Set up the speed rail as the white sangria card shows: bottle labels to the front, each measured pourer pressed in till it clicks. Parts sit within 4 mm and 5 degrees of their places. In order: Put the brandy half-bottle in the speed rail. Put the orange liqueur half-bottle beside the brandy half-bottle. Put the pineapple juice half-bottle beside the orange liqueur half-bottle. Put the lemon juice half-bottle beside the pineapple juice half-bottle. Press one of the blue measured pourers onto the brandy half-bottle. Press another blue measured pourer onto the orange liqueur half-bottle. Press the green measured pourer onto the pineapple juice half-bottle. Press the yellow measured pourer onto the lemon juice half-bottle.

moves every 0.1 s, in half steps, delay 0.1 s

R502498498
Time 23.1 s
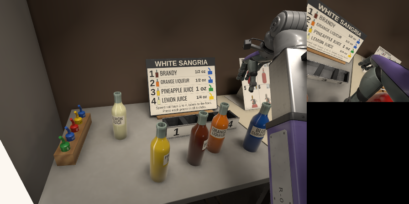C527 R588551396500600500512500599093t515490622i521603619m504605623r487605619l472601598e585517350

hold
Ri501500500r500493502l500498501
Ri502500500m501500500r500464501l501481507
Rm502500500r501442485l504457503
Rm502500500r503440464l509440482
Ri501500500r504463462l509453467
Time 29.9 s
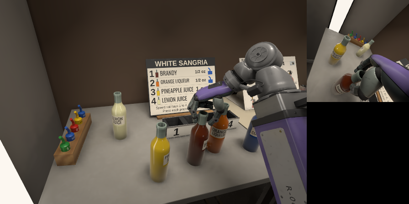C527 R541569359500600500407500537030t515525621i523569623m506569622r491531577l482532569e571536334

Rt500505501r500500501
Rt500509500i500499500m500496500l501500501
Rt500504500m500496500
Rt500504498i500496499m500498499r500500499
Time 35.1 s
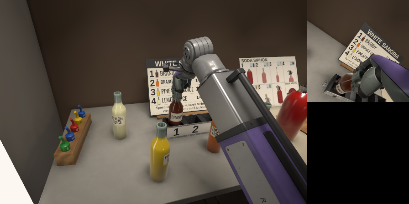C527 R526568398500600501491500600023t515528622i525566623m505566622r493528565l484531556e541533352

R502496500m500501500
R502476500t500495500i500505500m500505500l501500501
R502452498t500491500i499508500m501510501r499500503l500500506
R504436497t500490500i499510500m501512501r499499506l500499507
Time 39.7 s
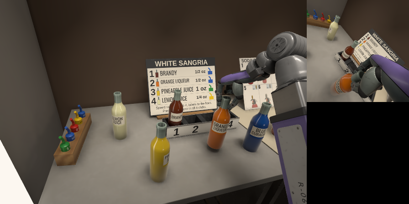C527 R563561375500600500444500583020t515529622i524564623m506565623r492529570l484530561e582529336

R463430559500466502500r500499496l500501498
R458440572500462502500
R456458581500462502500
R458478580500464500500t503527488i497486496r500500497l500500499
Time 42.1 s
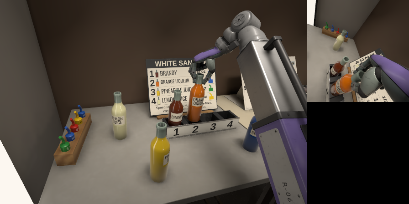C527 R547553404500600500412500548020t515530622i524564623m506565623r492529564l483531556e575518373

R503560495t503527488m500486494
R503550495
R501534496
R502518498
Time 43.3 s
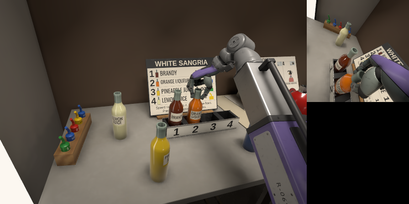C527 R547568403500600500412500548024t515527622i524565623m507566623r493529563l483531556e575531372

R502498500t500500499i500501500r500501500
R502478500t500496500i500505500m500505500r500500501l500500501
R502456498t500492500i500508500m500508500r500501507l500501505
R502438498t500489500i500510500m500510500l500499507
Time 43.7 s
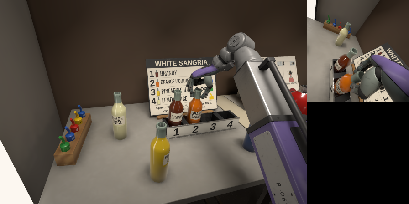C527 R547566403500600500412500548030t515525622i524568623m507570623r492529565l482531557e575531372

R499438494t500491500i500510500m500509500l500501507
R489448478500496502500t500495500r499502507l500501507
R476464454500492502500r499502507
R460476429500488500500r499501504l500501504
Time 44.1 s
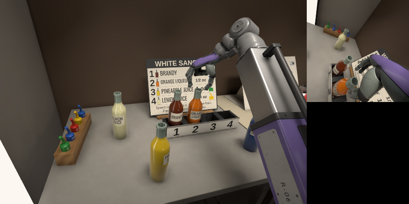C527 R545556401500600500411500546050t515515622i524579623m507580623r492530574l482531566e574521372

R449484413500486500500r500500502
R441492404500484500500r500500501l500501502
R438496401500482500500
R437500403498480500500l500500502
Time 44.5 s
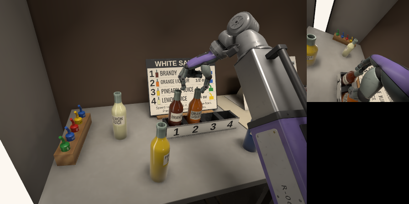C527 R535553384500600501407500538051t515515622i524580623m507580623r491531578l482532569e567519360

R435502403498480500500
R433502406498480502500
R433498404498478502500
R433496406498478502500
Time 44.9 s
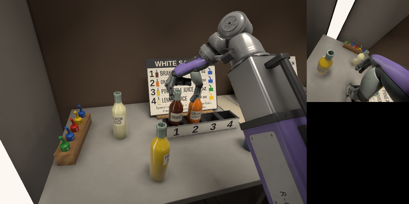C527 R522554366500600501403500525051t515515622i524580623m507580623r491531578l482532570e557520346

R435496405498480500500
R445500413498482500500
R456504427498484500500
R470508447498488502500
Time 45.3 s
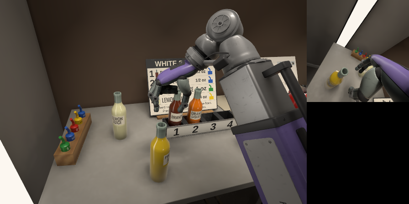C527 R511554349501600501401501513051t515515622i524580623m507580623r491531578l482532570e547521334

R482508465498492502500
R492506481
R498502490
R499500496
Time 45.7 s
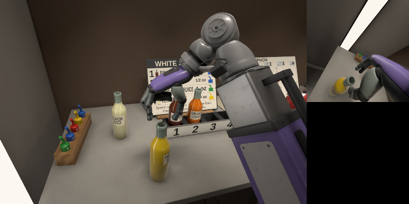C527 R507555343500600500400500508051t515515622i524580623m507580623r491531578l482532570e544523329

R502500498
hold
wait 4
R502500502
hold
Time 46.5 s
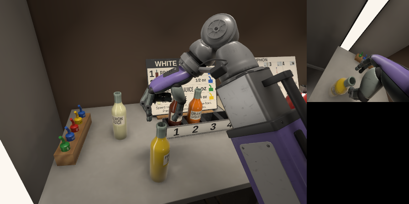C527 R507555342500600500400500508051t515515622i524580623m507580623r491531578l482532570e544523329

hold
hold
R504528499t500501500i500498500m500498500
R504556501t500504500i500495500m500495500
R504570501i500495500
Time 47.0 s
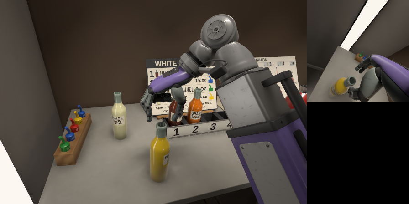C527 R507557343500600500400500508050t515515622i524580623m507580623r491531578l482532570e544524329

R502560502i500495500m500495500
R502536500t500502500i500496500m500496500
hold
Rt500503500
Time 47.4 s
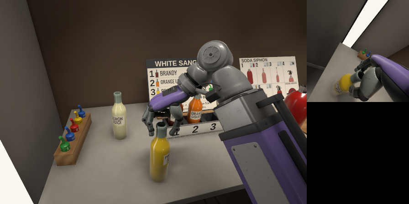C527 R507569343500600500400500508040t515519622i524573623m507574623r491531578l482532570e545535328

Rt499500500
R502500500t500506499i500496500m500496499r500500498l501500500
Rt500501500i499500500m499500500r500500499l500500501
Rt500502500i500499500m500499500
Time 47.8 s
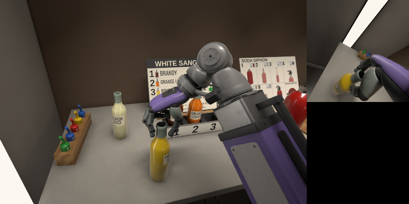C527 R507569343500600500400500508033t515522622i524570623m507570622r491531578l482532570e545535328

Ri500502500m500502500
R502500500m500501500
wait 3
Rt500503500i500496500m500497500
Rt500507500i500493500m500494500
Rt500509500i500495500m500491500
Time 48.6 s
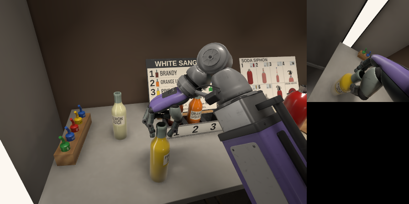C527 R507569343500600500400500508031t515524622i524570623m506570623r491531578l482532570e545536328

Rt500504500i500494500m500496500
Rt500498500i500499500m500498500
Rt501510497i499494499m500495498r500499498l501500499
Rt502522492i498488497m500490496r500499496l502500497
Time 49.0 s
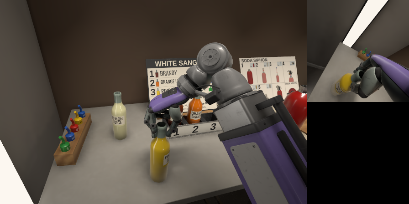C527 R507569343500600500400500508023t515528622i524566623m506565623r491531578l482532570e545536328

Rt503530487i498484495m499486494l502499496
R502492500r500499496l502499496
R502478500t502521492i498488497m500490496r500499496l502499496
R504462499t502521492r500499496l501499496
R507448503500502500500t503524490i498486496m500488495r500499496l501499496
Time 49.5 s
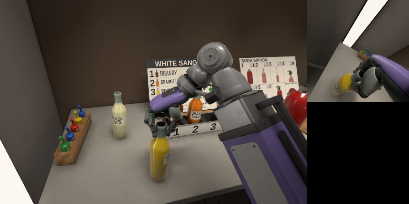C527 R507568343500600500400500508020t515530621i524565623m506564622r492530574l483530565e545535328

R520444516500510500500t504527488i498484496m499486494r500499496l501500497
R542454536500520500500t504529488r500499496l501500497
R565468556500530500500i497484496r500499496
R585478572500538500500r500499496
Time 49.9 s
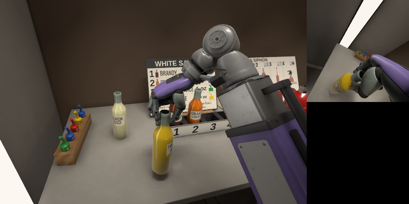C527 R510559346500600500401500514019t515530622i525564623m506564622r492529569l484530560e547527330

R594480578500542500500t504527488r500500496l500501499
R598480579502544500500t503524490i497486496m500488495
R600480577502544498500t503522491i497487496m500489495l500501499
R602478575502544498500t503520492i497488497m500490496r500500497
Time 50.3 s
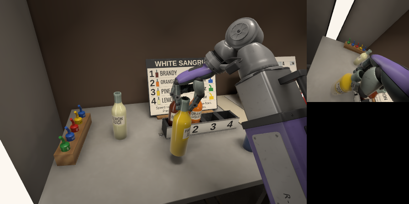C527 R527556360499600499408499539019t515530622i525564623m506564622r492528566l483530557e560524336

R599474571502544498500
R598470569502544498500t503521492
R597468572502544500500t502524490i497485496m500489495r500501498
R596468576502544500500m500488495
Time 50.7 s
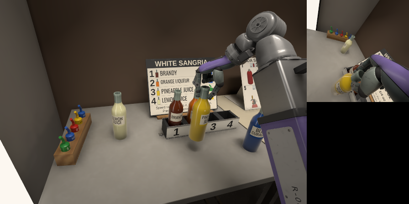C527 R546552375500600500423500564020t516530622i524565623m506564622r492528564l483531556e572520342

R591470583502546498500
R582474589500546498500t503525490
R564484593502542498500
R544496595502538500500
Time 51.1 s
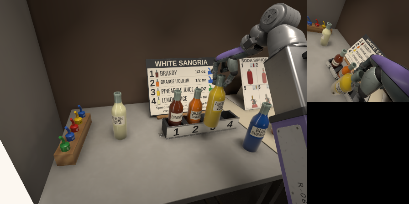C527 R563547390500600499445500584020t515530622i523565623m506564622r492529564l483531556e582515351

R524502583502532500500
R508504560502524500500
R501502535502514500500
R500502518502506500500
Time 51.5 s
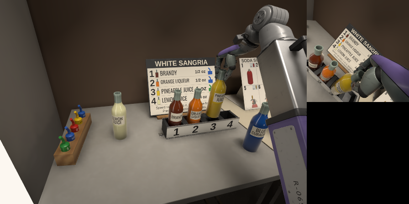C527 R569548406499600499465501594020t515530622i523565623m506564622r492529564l483531556e583514363

hold
R500496502502502500500
hold
hold
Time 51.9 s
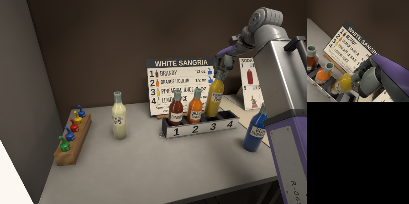C527 R569549409500600500468500595020t515530622i523565623m506564622r492529564l483531556e582515365

hold
hold
hold
R501492496
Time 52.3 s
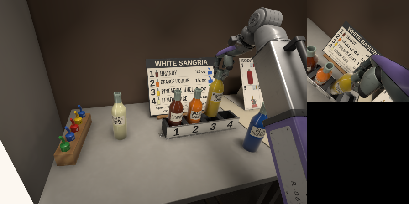C527 R568549409500600500468500595020t515530622i523565623m506564622r492529564l483531556e581515365

hold
R501492496
Rt502525489i498485496
hold
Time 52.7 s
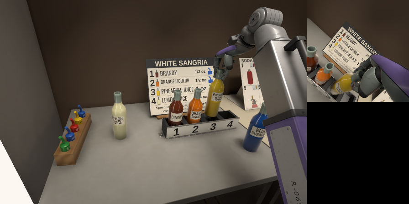C527 R568549409500600500468500595020t515530622i523565623m506564622r492529564l483531556e581515364

hold
R504510497
R504524497500502500500
R504538497
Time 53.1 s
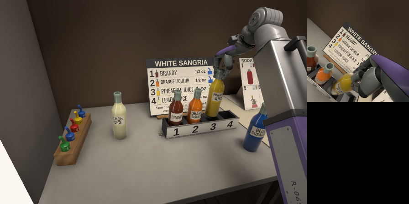C527 R568549409500600500468500595020t515530622i524565623m506564622r492529564l483531556e581515364

R502544498
R502556498
R502562498
R502554498
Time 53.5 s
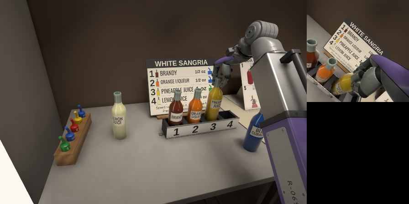C527 R569559409500600500469500595020t515530622i524565623m506564623r492529564l483531556e581524364

R502538498
R502520498
R502508498
hold
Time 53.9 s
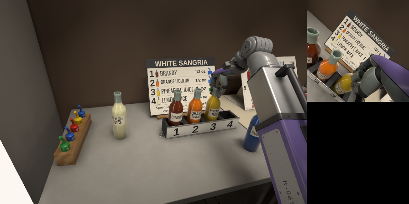C527 R569568409500600500469500595020t515530622i524565623m506564622r492529564l483531556e581532363

R502500498
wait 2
R502506498t501513496i499492499m500494498r500500499
Rt500499500i500499500m500499500r500500501
R502506498i500501500m500501500r499500500
Rr500500499
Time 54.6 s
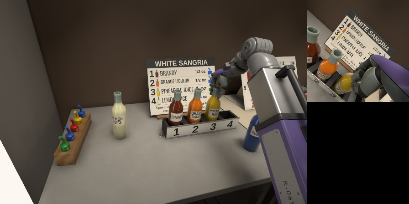C527 R569568409500600500469500595021t515529622i524565623m506565623r493529564l483531556e581533363

Rt500500499i500501500m500501500r500500499
R502498498t500499500i500502500m500501500
R502484498500502500500t500495500i500509500m500505500r500500501l500500501
R502466498t500492500i499509499m500510499r500500503l500500502
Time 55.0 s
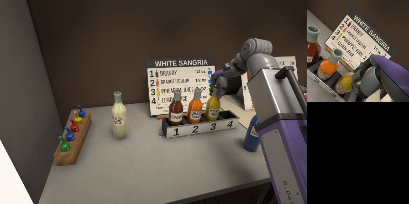C527 R569569409500600500469500595025t515528621i524567624m506567623r492529564l483531556e581533363

R502448500t500491500i499508499m500512499r499501509l500500508
R502440500t500491500i500506499m500510500l500500508
R502442500i500504500m500504500r499501506l499501509
R502454498r500502504
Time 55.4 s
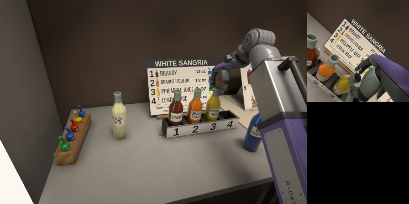C527 R569562409500600500470500595043t515519622i523577623m506578622r492529571l483531562e581526363

R502474500r500501503l500502505
R502488498r500501503l500501502
Rl500501502
hold
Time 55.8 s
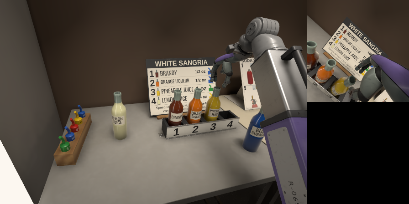C527 R569555409500600500470500595050t515515622i524580623m506580622r492531577l482532569e581520364

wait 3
R502500500
hold
hold
R502498500
hold
hold
R502494498
R502482498e500484500
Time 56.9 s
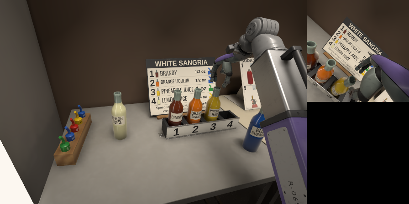C527 R569555409500600500470500595050t515515622i524580623m506580622r492531578l482532570e581521364

R502466498e500466500
R504450499e500450502
R504440499e500442502
R502436500e502438502
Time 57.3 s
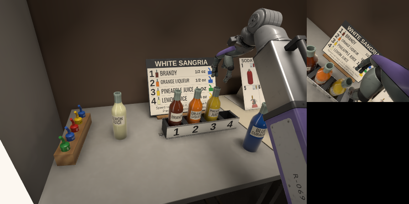C527 R569548409500600500470500595050t515515622i524580623m506580622r492531578l482532570e581515364

R502440498e500442502
R502448498e500448500
R502458498e500458500
R502474500
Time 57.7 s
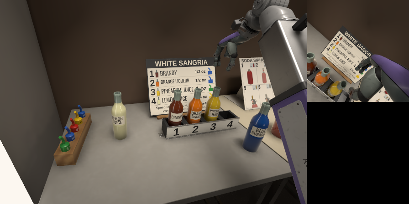C527 R569537409500600500470500595050t515515622i524580623m506580622r492531578l482532570e581504364

hold
hold
R502496498
hold
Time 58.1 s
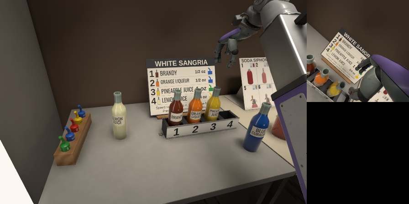C527 R569535409500600500470500595050t515515622i524580623m506580622r492531578l482532570e581501364

hold
R478502494
R451508490
R417516485
R398520481
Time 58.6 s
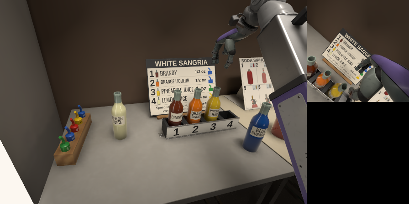C527 R565536408500600500470500595050t515515622i524580623m506580622r492531578l482532570e578501363

R385522479
R381522478
R381522478
R379522478
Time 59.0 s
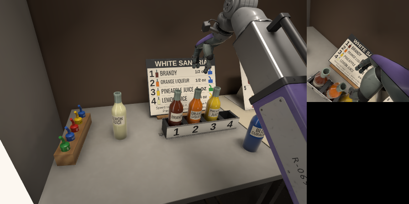C527 R543540405500600500470500595050t515515622i524580623m506580622r492531578l482532570e560505360

R381522478
R381522478
R381522478
R381522478
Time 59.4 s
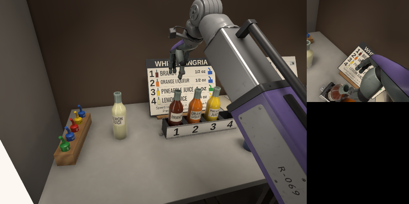C527 R520545401501600500470500595050t515515622i524580623m506580622r492531578l482532570e540509356

R381522478
R381522478
R381522478
R383522480
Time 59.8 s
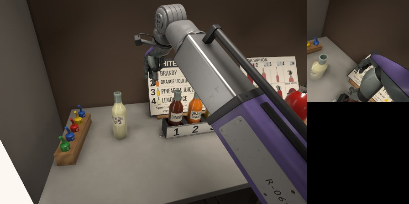C527 R496550397501600500470500595050t515515622i524580623m506580622r492531578l482532570e520513354

R392522480500498502500
R404518481
R430514486
R453508489
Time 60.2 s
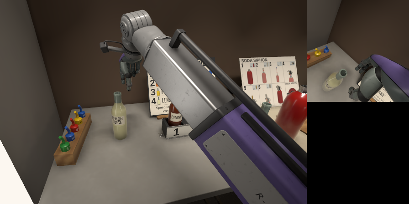C527 R475554393501600500469500595050t515515622i524580623m506580622r492531578l482532570e502516351

R476504495
R489502496
R498500498
hold
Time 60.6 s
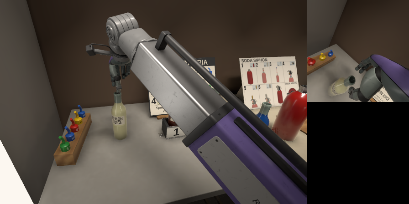C527 R468556392500600500469500595050t515515622i524580623m506580622r492531578l482532570e496517350

hold
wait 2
R502528500i500497500
R504556499t500504500i500494500m500496500
R504568499
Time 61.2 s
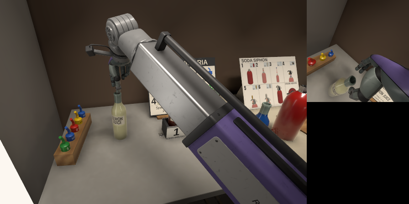C527 R468557392500600500469500595050t515515622i524579623m506580622r492531578l482532570e496519350

R504558501i500495500
R502534500m500496500
R502514500t500502500
Rt500502500
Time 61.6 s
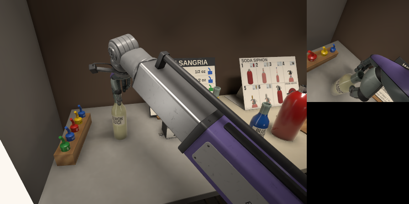C527 R468569392500600500469500595041t515519622i524573623m506575622r492531578l482532570e497529350

Rt500504500
Rt501506499i500497500m500498500r500500499
Rt500501500i501500500m500500501
Rt500502500i500499500m500498500
